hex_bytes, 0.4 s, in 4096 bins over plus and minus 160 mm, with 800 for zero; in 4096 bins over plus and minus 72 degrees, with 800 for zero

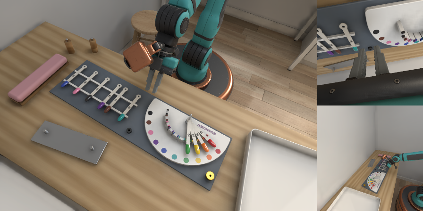R 17 551 430, -23 82 -52, 91 -1 -42, 16. Camera 653, 6 84 54, 100 -7 0

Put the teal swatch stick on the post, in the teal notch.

8946A5A1482680383EDA6
